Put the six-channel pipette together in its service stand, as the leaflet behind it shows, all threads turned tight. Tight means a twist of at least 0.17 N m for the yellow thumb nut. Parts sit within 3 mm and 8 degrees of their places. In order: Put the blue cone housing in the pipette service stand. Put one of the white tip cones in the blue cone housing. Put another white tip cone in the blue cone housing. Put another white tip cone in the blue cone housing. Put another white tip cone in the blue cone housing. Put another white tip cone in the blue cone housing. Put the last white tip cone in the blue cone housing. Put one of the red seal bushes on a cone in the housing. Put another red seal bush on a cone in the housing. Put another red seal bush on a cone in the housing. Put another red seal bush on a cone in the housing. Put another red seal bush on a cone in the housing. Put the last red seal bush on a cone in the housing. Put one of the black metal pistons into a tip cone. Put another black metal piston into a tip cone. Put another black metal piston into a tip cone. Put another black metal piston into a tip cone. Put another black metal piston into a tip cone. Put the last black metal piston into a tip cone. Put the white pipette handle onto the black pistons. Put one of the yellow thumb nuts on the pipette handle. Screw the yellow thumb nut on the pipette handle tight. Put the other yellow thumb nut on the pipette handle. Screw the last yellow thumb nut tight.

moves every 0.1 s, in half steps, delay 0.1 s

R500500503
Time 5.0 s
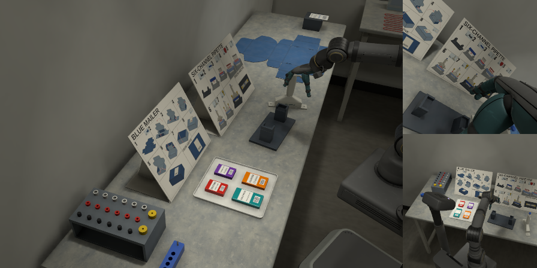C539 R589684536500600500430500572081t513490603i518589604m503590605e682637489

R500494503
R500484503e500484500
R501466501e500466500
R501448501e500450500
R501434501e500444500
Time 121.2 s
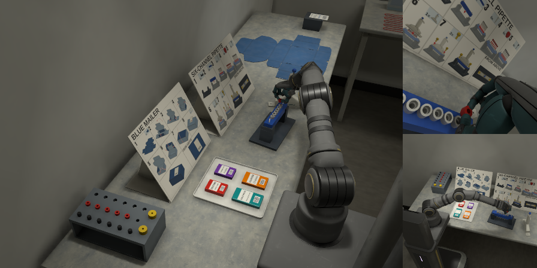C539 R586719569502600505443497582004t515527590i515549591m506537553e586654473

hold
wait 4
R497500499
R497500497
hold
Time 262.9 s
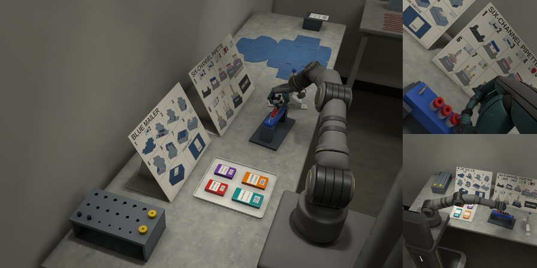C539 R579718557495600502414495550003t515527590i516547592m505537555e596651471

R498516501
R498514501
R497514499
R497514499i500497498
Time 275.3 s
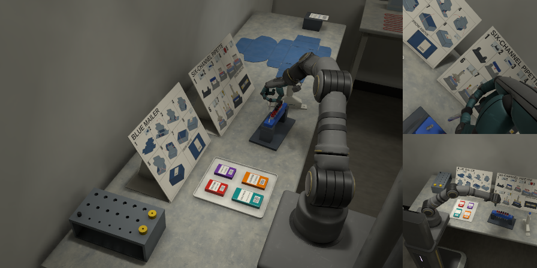C539 R573706549497600501412497548002t515528590i517548592m506538553e591638464

R535530531
R516518515
hold
hold
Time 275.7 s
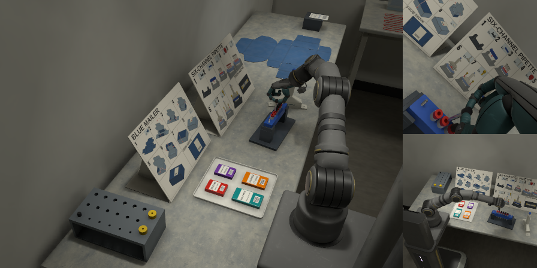C539 R577710553497600501413497549002t515528590i517548592m506538553e593644468

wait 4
R496500500
hold
hold
R497498499
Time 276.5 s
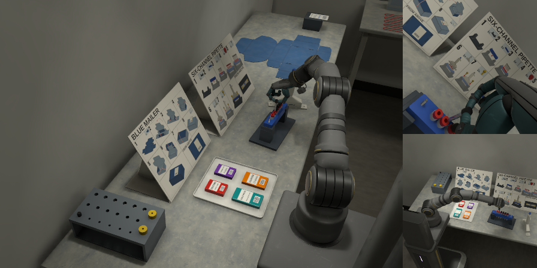C539 R577710553497600502413497549002t515528590i517548592m506538553e593644468

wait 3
R497504499502502499500
R497510499504502499500
R497512499504502500500
R497512499
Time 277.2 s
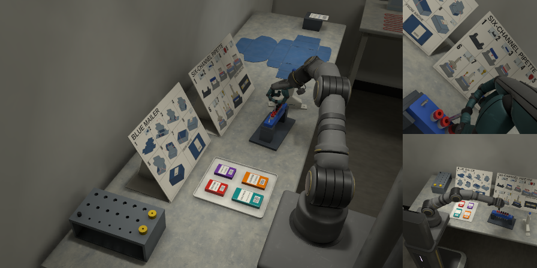C539 R577711553497600503414496550002t515528590i517548592m506538553e593643467

R500510500
R498512501
R498512501
R497512499
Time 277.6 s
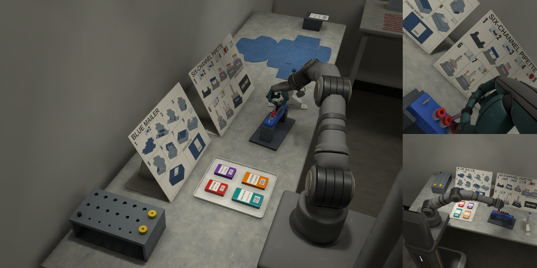C539 R577713553497600504414495550002t515528590i517548592m506538553e593643467

R497514499
R499514498
R500514500
R498514501
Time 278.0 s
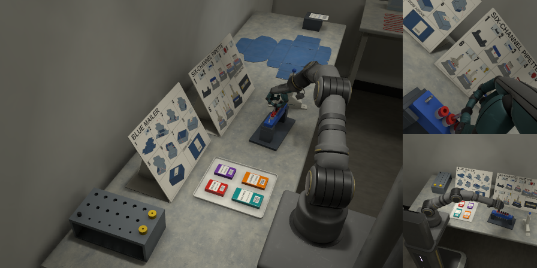C539 R577715553497600504414495550002t515528590i517548592m506538553e593644468

R498514501
R497514499
R497514499
R498514501
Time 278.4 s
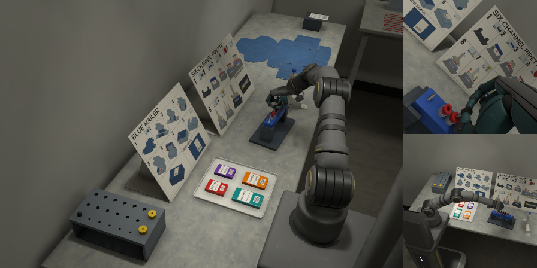C539 R577718553497600504414495550002t515528590i517548592m506538553e593645468

R498516501
R500516500
R499516498
R499514498
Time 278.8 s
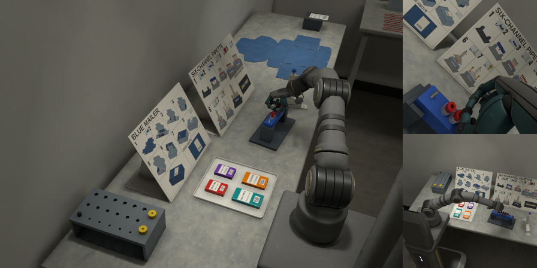C539 R577721553497600504414495550002t515528590i517548592m506538553e594646469

R498512501t502503498i500496498
Rt500501500i500499500
Rt500499500i500501500
Rt499498500i500502500
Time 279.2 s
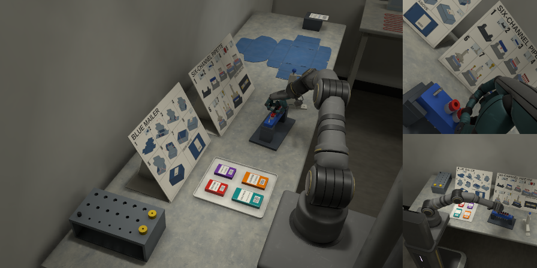C539 R577722553497600504414495550004t516527590i517549592m506538553e594647469

Rt500498500i500502500
Rt500497500i500503500
Rt500496500i500504500
Rt499498500i499504500m500499504
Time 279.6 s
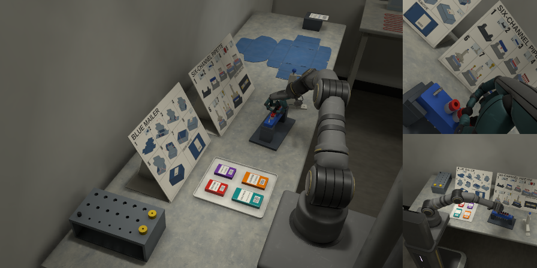C539 R577722553497600504414495550007t516525590i517552592m506538553e594647469

R499498498m500500505
R499482498i498502500m500500505
R497462497m500500505
R483442483499498498500m500499504
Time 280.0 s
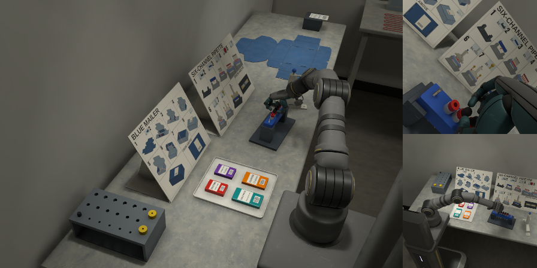C539 R577720553497600504414495550010t515523590i515555592m506537559e594646469

R462430463m500499503
R438430438496498495500
R422438418493498494500
R411450406491496493500
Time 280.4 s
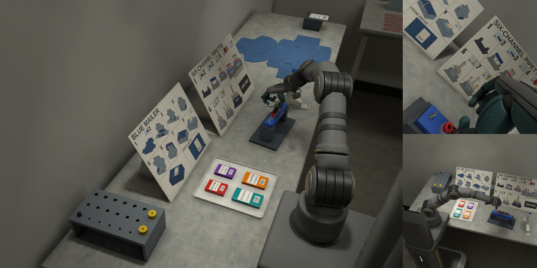C539 R569709545499600503413498550010t515524590i514556592m506536562e590634461

R405460397490496491500
R402466394489496489500
R401472392489496489500
R401476392487496488500
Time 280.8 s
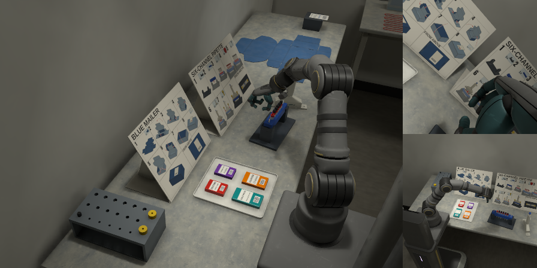C539 R554703528504600498412505548010t515524590i514556592m506536562e583623448

R401478392487496488500
R401480392489496487500
R399484393489496489500
R398486395489496489500
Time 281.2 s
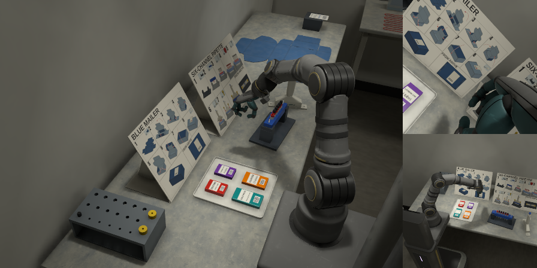C539 R540700512511599492412513546010t515524590i514556592m506536562e579619440

R397488398490496491500
R393490399491496493500
R391494400493496494500
R388498403494496496500
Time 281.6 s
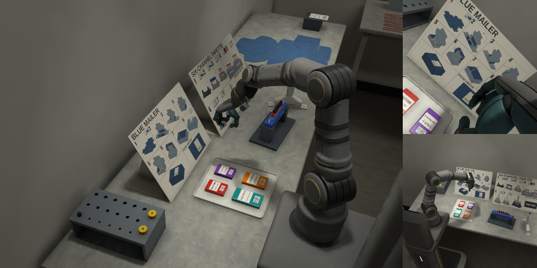C539 R521698493516598487412520542010t515524590i514556592m506536562e575615430

R387500406495498498500
R385502407494498500500
R382504410496498501500
R381506412498496505500
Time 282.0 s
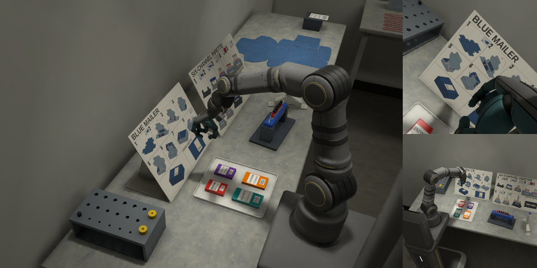C539 R503699478518597485411523541010t515524590i514556592m506536562e571616428

R381510417498496507500
R380512419499496509500
R377514423500498511500
R375518425501498515500
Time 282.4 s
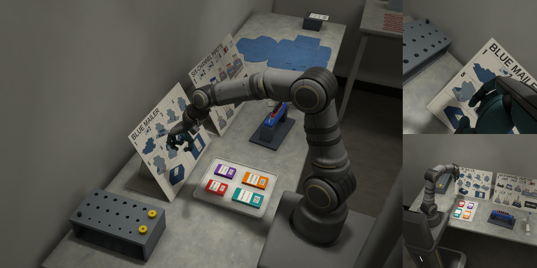C539 R484700464514598485410519539010t515524590i514556592m506536562e564618429

R374520428502498516500
R375524430502498516500
R374526432505498518500
R375528434505498518500
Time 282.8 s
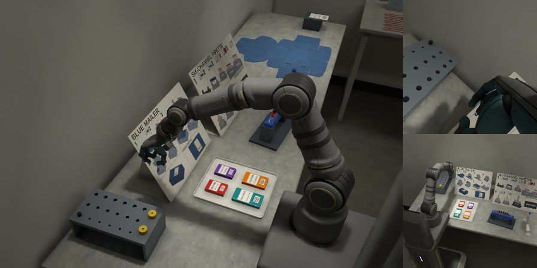C539 R463704452506599486408511538010t515524590i514556592m506536562e553623429

R373530437505498519500
R374532439503500520500
R374534439503500520500
R374538439503500518500
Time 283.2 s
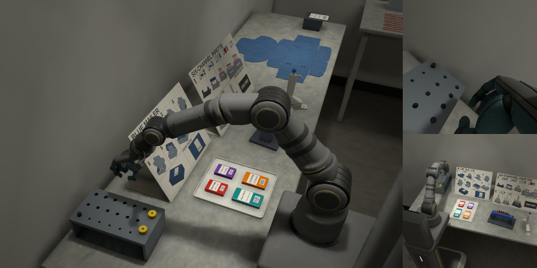C539 R442709442497599488407501538010t515524590i514556592m506536562e540632425

R377542440505498518500
R384546441504498516500
R391550445503498514500
R412554454
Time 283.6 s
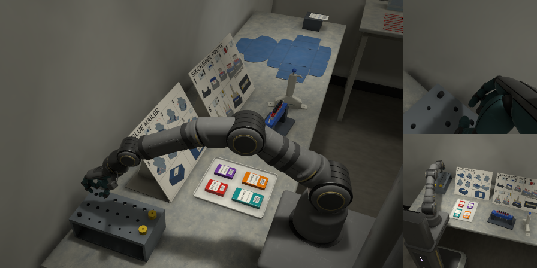C539 R422716432489599489407493537010t515524590i514556592m506536562e527648420

R433556465501500508500
R460542479
R479524491
hold
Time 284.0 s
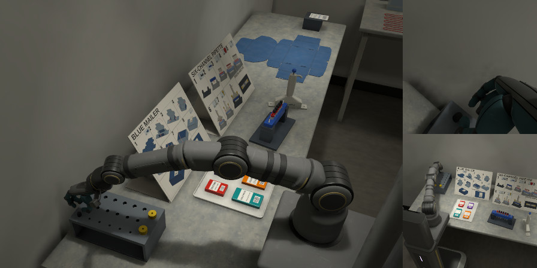C539 R414724426486598490407490536010t515524590i514556592m506536562e522661417

hold
hold
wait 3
R503498503
R504498505
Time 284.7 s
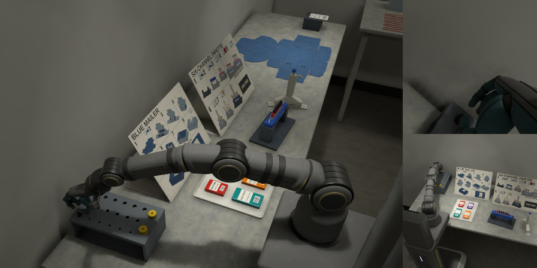C539 R413724427485598490407490537010t515524590i514556592m506536562e521662417

hold
hold
hold
R500504500
R499508498
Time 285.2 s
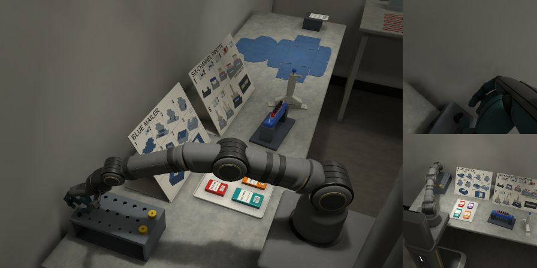C539 R414724427485598490407490537010t515524590i514556592m506536562e521661417

R501518497
R502522499
R503524501
R501518502t500502500i500497500
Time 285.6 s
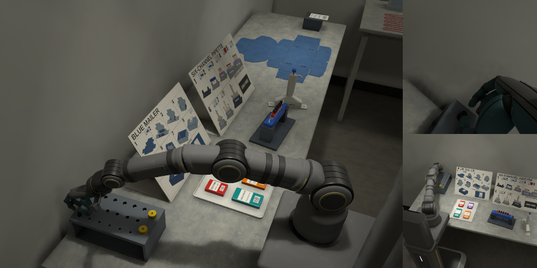C539 R414727427485598490407490537010t515524590i514556592m506536562e521663417

Rt500505500i501495500
Ri501495500
Ri501495499
Ri500495500
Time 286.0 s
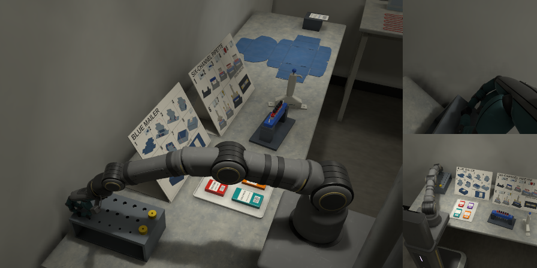C539 R414729427485598490407490537004t515527590i515551592m506536562e521664417

Rt500497500i500499500
Rt500500499i500498499m500500499
Rt500503498i501496497m500500497
Ri501495497
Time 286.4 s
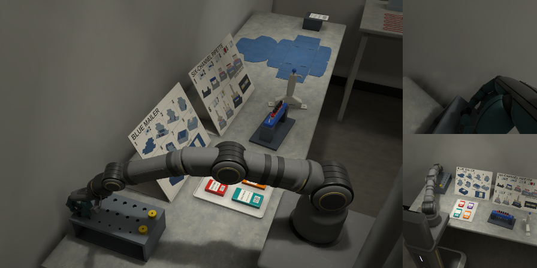C539 R414729427485598490407490537004t515527590i515549592m506536561e521664417

Rt501506498i501494497m500500497
Ri501494498m500500497
R503488501
R503468501t501506497i501493497m500500497
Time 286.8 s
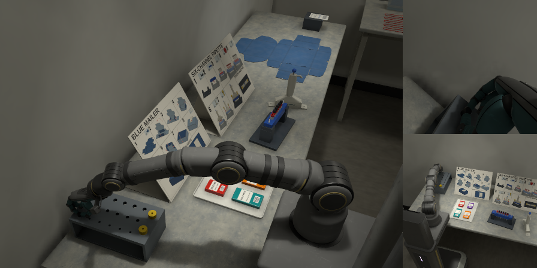C539 R414729427485598490407490537002t515528590i515548591m506536557e521664417

R503444501t501507497
R503424501m500500497
R512410508
R529400519499500498500
